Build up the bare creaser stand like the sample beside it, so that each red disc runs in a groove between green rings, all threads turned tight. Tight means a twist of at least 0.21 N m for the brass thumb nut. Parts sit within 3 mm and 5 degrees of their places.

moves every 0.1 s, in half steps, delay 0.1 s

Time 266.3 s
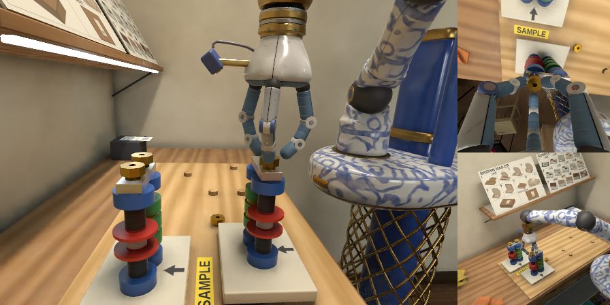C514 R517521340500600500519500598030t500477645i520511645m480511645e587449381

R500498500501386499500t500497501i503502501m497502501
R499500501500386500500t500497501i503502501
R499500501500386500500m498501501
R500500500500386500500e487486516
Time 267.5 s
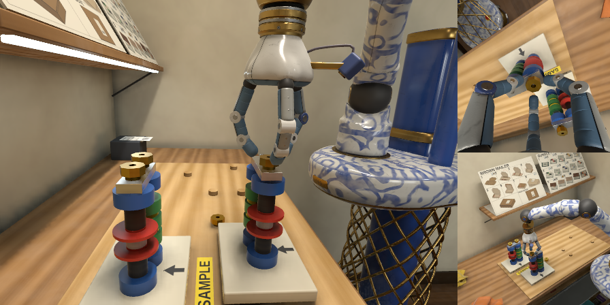C514 R517521340500600500427500431038t500473646i524513646m476514647e577441392

R499500501500386500500
R499500501501388499500
R500502500501386499500e486498511
R500506500500394500500t500502500i498499500m502499500
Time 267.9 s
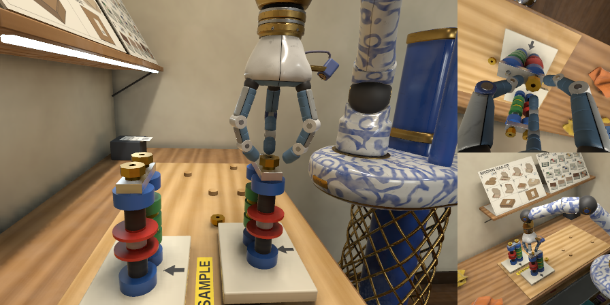C514 R517521340500600500502500400038t500473646i524513646m476514647e573439396

R500512500500434500500t500503499i496498499m504498498
R500516500500476500500t500509497i488493495m513493495
R500514500t500503500i497499500m503498500
Rt500507502i495498502m505497502
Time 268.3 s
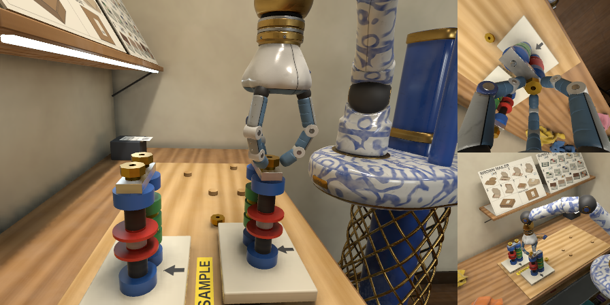C514 R517524340500600500542500409026t500478645i517510644m483510644e571439397

Rt500504499i495497499m505497498
Rt500514493i482489489m519489488
Rt500522485i471483477m529483477
R500498500500508500500
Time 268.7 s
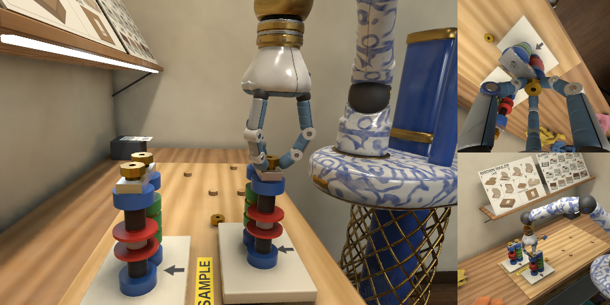C514 R516524340500600500541500409023t500479645i516509645m483509645e571439397

R501498501500544500500m528486480
R501496501500584500500t500521488
R503496500500606500500i473484480
R503496500499612501500e521504482
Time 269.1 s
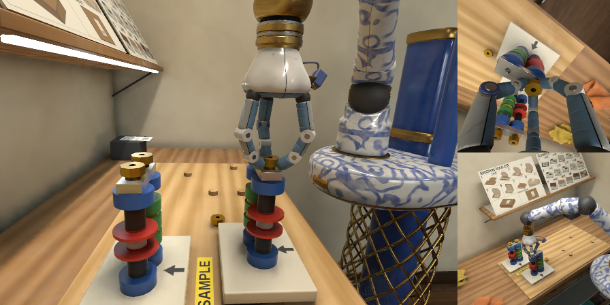C514 R516525340500600500501500400022t500480644i516509645m484508644e572440396

R503496500499610501500
R503496500500610500500
R503496500500610500500
R503496500499608501500
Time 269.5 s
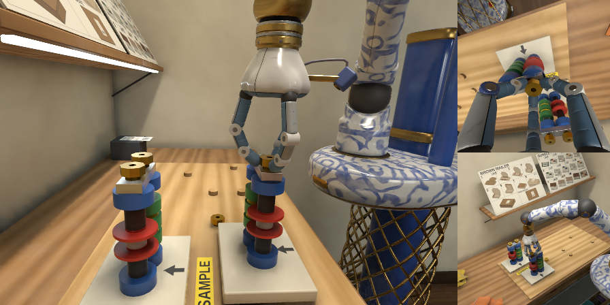C514 R516525340500600500428500431022t500480644i516509645m484508644e575441392

R503496497499608501500e520510480
R503496497500610500500
R503496497500610500500
R501496499499602501500t500520489i470489479m525481480
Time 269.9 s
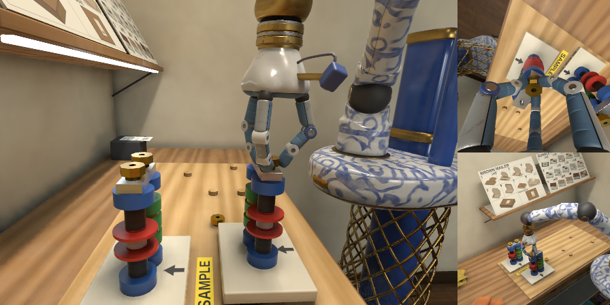C514 R517525340500600501400500503021t500481644i518505644m487514644e579443389

R501496499499566501500t500519490i469493480m523477480
Rt500516492i471498484m517474483
R500496500500504500500t500518490i468499481m518470480
Ri467500481m518469480
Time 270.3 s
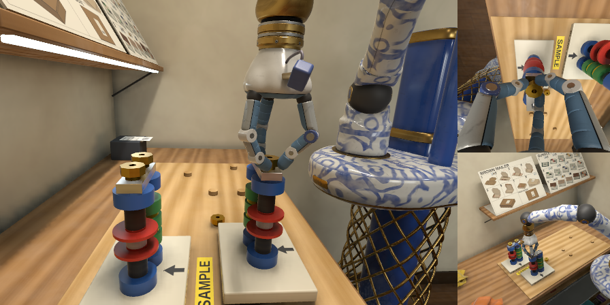C514 R517525340500600500409500541021t500482643i518501643m490518644e581444387

Rt500514493i474497485m517476484
R501494501t500505498i491499497m506492497
R500490500t500499500i501500500m500501500
R500484500t500499500i501501500m499501500
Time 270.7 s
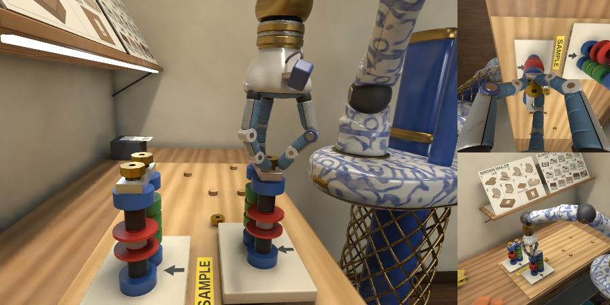C514 R517525340500600500409500541023t500481644i519501644m490518644e581444387

R500480500500494500500t500499499i501501499m499500499
R500484503500458500500t500498500i501502500m498500500
R499492501500420500500i502502500m497500500e493490513
R500496500500402500500t500497502i503507502m493498502e490492513
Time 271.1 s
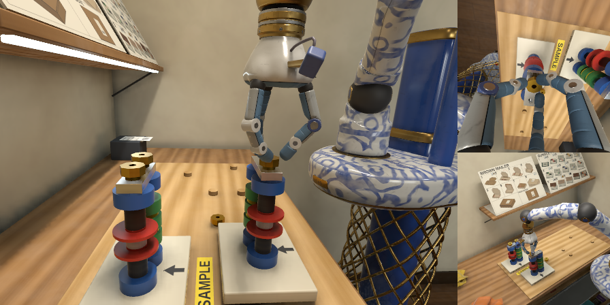C514 R517521340500600500402500521026t500479644i520502644m488519644e581443388

R500498500500398500500t500496502i503508502m491496502
R500500500500396500500t500496502i502508502m492496502
R500500500501396499500t500496501i502506501m494497501
R500500500501396499500i501504501
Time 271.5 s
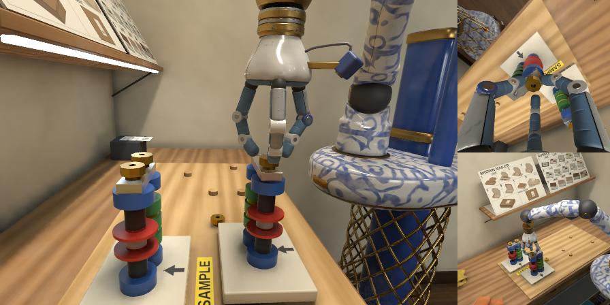C514 R517521340500600500415500448035t500475646i523510646m479515646e578441391

R500498500500398500500
R501498501500396500500e490494513
R501500501500396500500m499500500
R500504500501396499500
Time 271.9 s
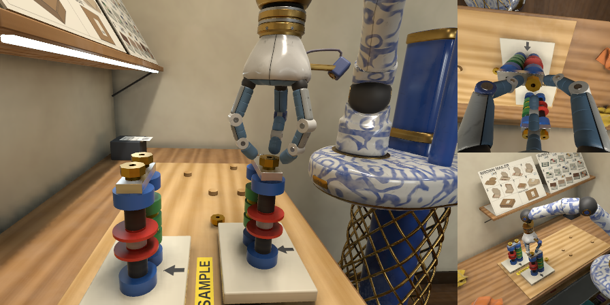C514 R517521340500600500474500403038t500473646i524513646m477514646e575440395

R499506501501404499500t500502500i498499500m502498500
R500512500500440500500i496498499m504497499
R500516500t500509497i487493495m513492495
R500512500t500503500i497499500m503498500
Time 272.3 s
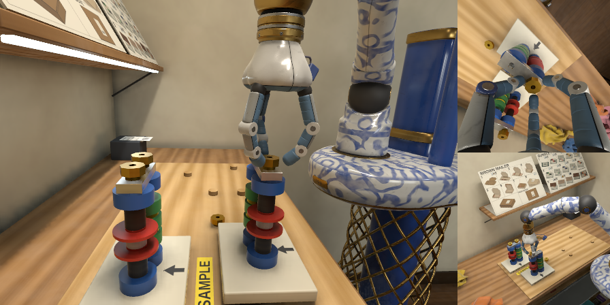C514 R517523340500600500530500405033t500475646i521512646m479512646e571439397

Rt500507501i495497502m501499502
Rt500503499i496498499m505497499
Rt500514493i482489489m519489489
Rt500522486i471483477m529484478
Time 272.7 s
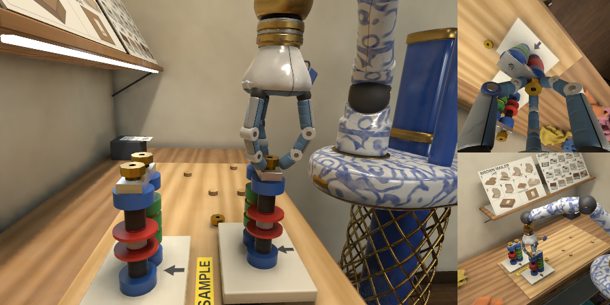C514 R517524340500600500530500405025t500478646i517510646m482510646e571439397

R500500500500504500500t500523487m529484479
R501498501500526500500m528485480
R501498501500550500500m527486481
R503498500500562500500i471485478
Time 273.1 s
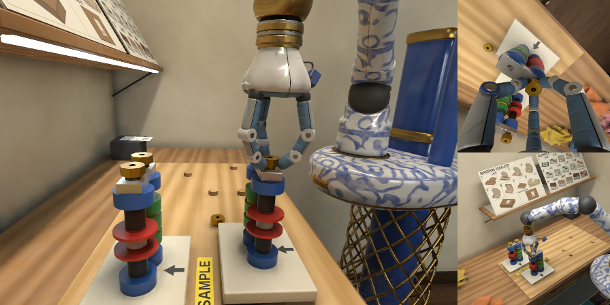C514 R516524340500600500518500402022t500480645i517508645m485510644e571440396

R501498499500564500500i470487478m525483481e516502487
R500498500500562500500i470490479m524480481
R500496500499558501500t500516492i475496486m517481487
R500496500499536501500i474498486m516479487
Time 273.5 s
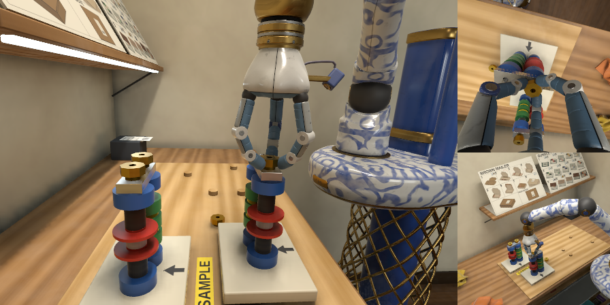C514 R517525340500600501472500404021t500481644i518502643m488515644e574440394

R500496500500516500500t500518490i470499483m517475484
Rt500521488i467498480m519472481
Ri467499480
Rt500516492i473496485m517479486
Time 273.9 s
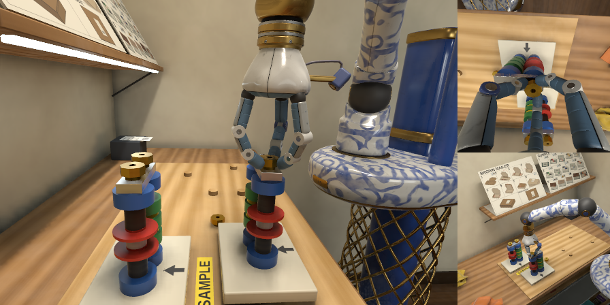C514 R517525340500600501462500408021t500481644i518501643m488515644e575440393

R500494500t500505498i491499497m506493497
R500492500t500499500i501500500m499500500
R500486500t500499500i501501500m499500500
R500480500500494500500t500499500i501502500m498500500
R499484501500462500500t500498500i501502500m498501500
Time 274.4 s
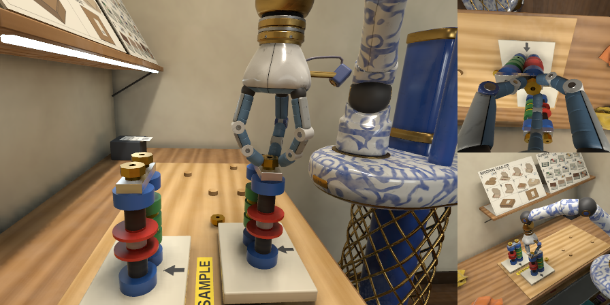C514 R517523340500600500462500408026t500478645i520502644m487516645e575440394

R500492500500426500500i502502500m497501500
R500500500500410500500t500497501i503506501m494500501
R500504500501412499500t500499502i501509503m494495502
R500512500501444499500t500500501i495505501m499493500
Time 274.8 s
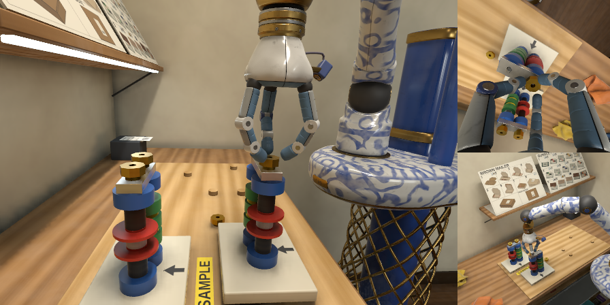C514 R517521340499600500513500401031t500476645i522506645m483516645e573439396

R500518500t500500501i499504502m498496501
R501514501t500505500i496499500m503497500
Ri497499501
Rt500502500i496498500m503498500
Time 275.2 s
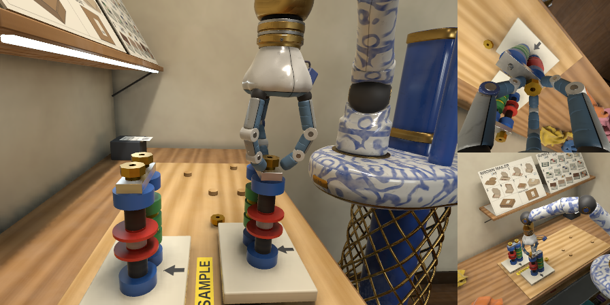C514 R517524340500600500530500405028t500478647i519510646m481511646e571439396

R500500500t500499500i496498500m499500500
Rt500508497i492495496m508495496
Rt500519491i480489487m521488488
Rt500522489i477487484m524486485
R500498500500504500500t500520490
R500498500500526500500e510502493
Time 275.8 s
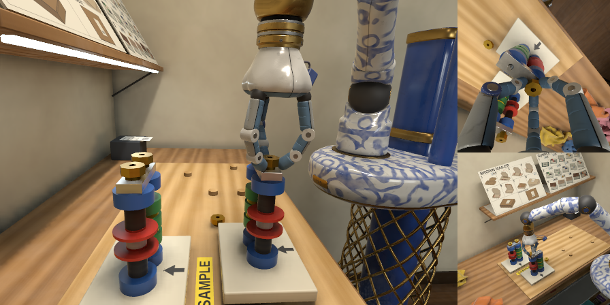C514 R517524340500600500530500404023t500480646i516509646m483510646e571439396

R500498500499548501500m522488487
R501498499499560501500t500522489i473486482m524485484
R501498499500564500500t500524487i469486479m525481482
R500498500500564500500t500526485i467487477m527478478
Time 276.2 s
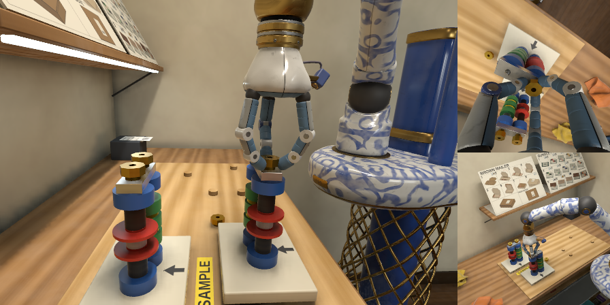C514 R517524340500600500501500400022t500480646i518506646m486513645e573440395

R500498500500560500500i467490478m526476478
R500496500497538500500i466493478m524474478
Ri465496478m522471478
R499496499500502500500i465497478m520469478
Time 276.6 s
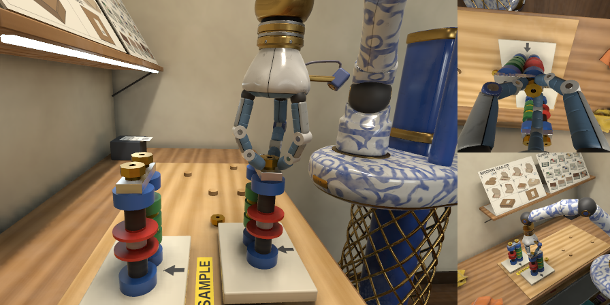C514 R517525340500600500462500407021t500481645i518500645m489516645e574440394

Ri464498479m520468478
Ri464499478m520467477
Rt500520490i471497484m518474483
R499494499t500507497i491499496m507492496
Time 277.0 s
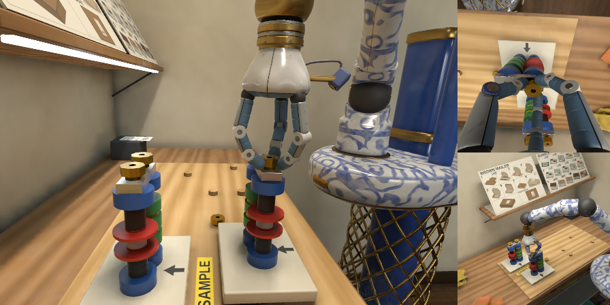C514 R517525340500600501462501408021t500481645i517500645m489516645e574440393

R500492500t500499500i501500500m500501500
R500486500t500499500i501501500m499501500
R500480500500494500500t500499500i501502500m498500500
R500484500500462500500t500499499m498500499
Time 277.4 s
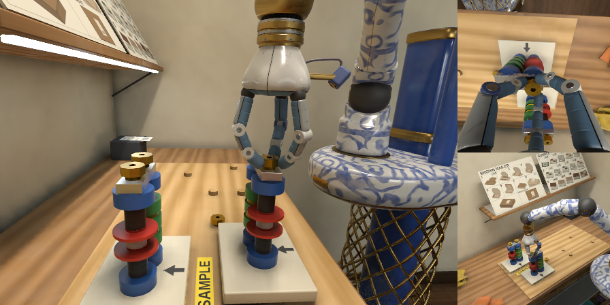C514 R517523340500600500462500408025t500479646i520500645m488517645e574440394

R500492500500426500500t500496499i504505500m495501500
R499498501500410500500t500495500i504508501m493499501e490498510
R499504501500412500500t500499501i501508501m494496502
R500512500500444500500i499506501
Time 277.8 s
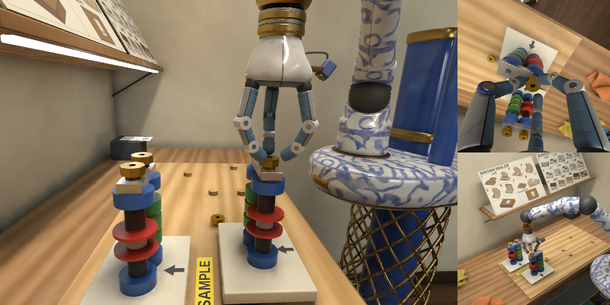C514 R517521340500600500506500400031t500475646i522505645m484517645e573439396

R500518500t500501501i497503501m498496501
R500514500t500504500i493498500m503496500
Rt500505500i496499500m503496500
Rt500505500i496498500m504497500
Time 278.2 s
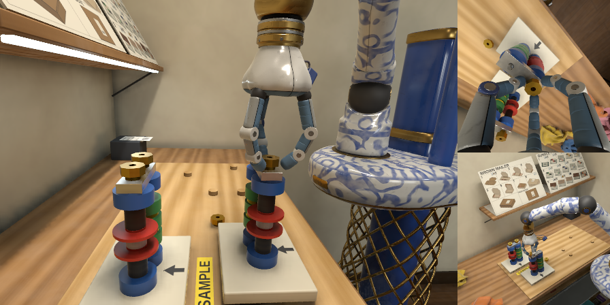C514 R517524340500600500530500405030t500476647i520511647m480512647e572439396

Rt500499500i500501500m502499500
Rt500510495i487492493m513493493
Rt500519490i477487486m522487486
Rt500520490i476486485m523486485
R501498501500504500500
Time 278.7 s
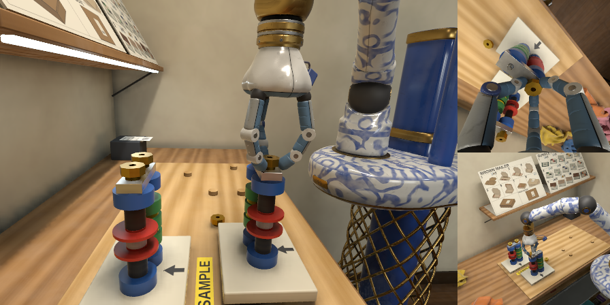C514 R517524340500600500530500405023t500479646i517509646m483510646e572440396

R501498501500526500500
R500498500500548500500
R503498500500560500500t500521489i473486482m524485483
R503498500500564500500t500524487i469486479m525482481
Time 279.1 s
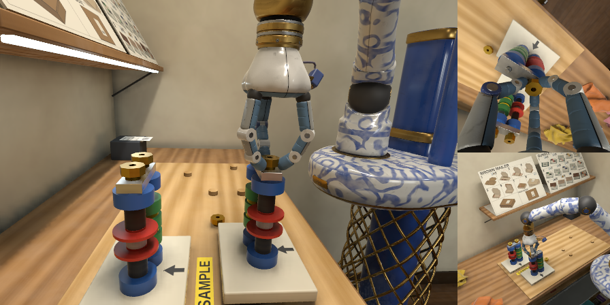C514 R516524340500600500513500401022t500480646i518507646m486511645e572440396

R500498500500564500500t500526485i466487477m527478478
R500498500500560500500i467490478
R500496500499538501500i466492478m525474478
R499496499499516501500i466495479m523471478
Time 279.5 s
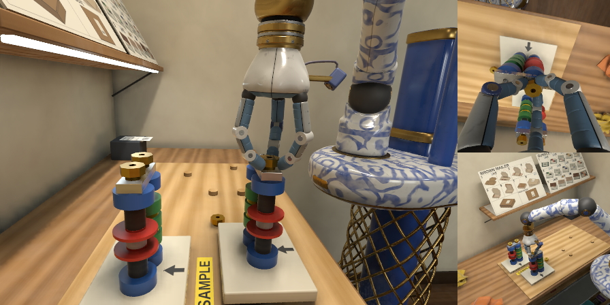C514 R517525340500600501468501405021t500481645i517501645m488516645e574440394

hold
Ri465498478m521469477
Rt500519490i471495483m519476482
Rt500507497i490498496m507492496
Rt500499500i501500500m500501500
R500496500t500499500i501501500m499501500
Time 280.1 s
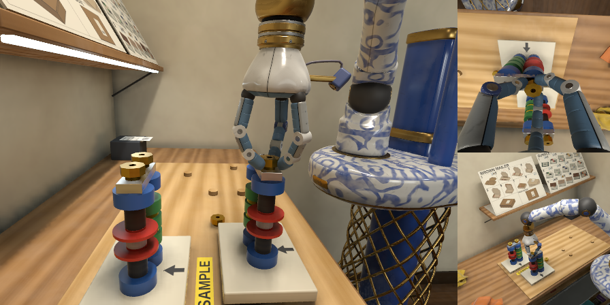C514 R517524340500600500461500408023t500480646i518500645m489516645e574440394

Rt500499500i501502500m498501500
R500498500t500499500m498500500
Ri501502500m498500500
Rt500499499
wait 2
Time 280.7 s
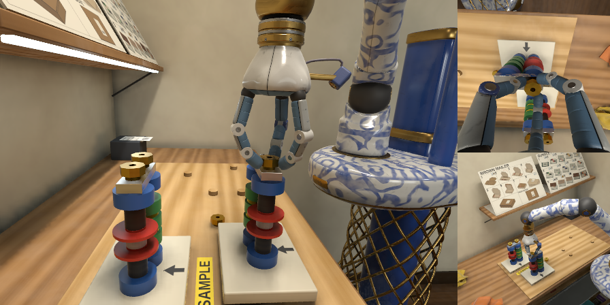C514 R517524340499600500461500408028t500477646i521502645m486518645e574440394

hold
Rt500502500
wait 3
R499484501t500499500i501501500m498501500
R496466507500498500500t500497501i503506501m494499501
R484460530500488500500t500495501i502508501m493497501e500486517
R472466554500476500500t500496501i501508501m494496501e497480528
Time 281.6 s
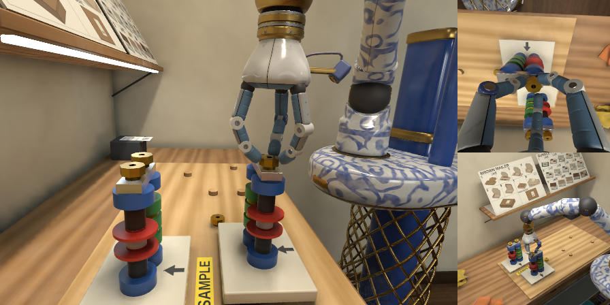C514 R516521341499600500462500408030t500477646i522504645m484518646e575439395

R462484575501468499500m496497501
R457506585501464499500i500503500
R456532586500462500500m498499500
R460552579500460500500
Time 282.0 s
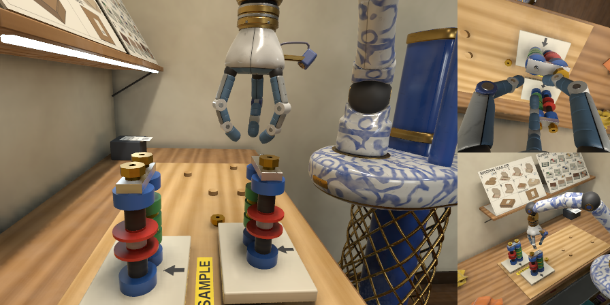C514 R509517355500600500482500402036t500473646i523512646m478514647e572435402

R466568565500462500500i500501500
R470580555500462500500
R476588547501462501500
R481592538501462501500
